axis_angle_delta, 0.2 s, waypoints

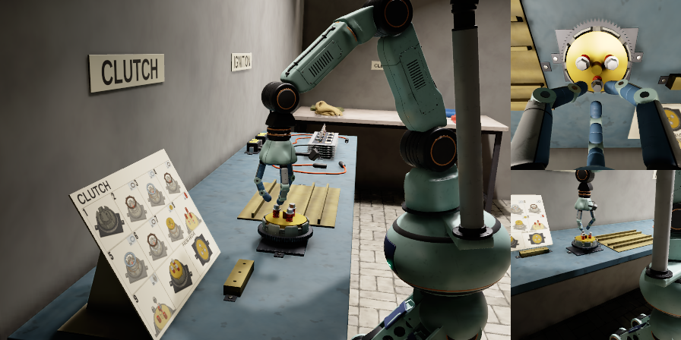R 364 183 112, -1 0 -100, 57 82 -1, 27, tips 0 -21 147, 19 11 147, -18 11 147. Base. Camera 260 1390 476, 13 -96 -24, -99 -14 3

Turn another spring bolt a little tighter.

position: -0.1 0.2 -0.8; rotation: 0.00 0.00 -1.00 6.5; thumb: 0.0 0.0 0.0; index: 0.0 0.0 0.0; middle: 0.0 0.1 0.0
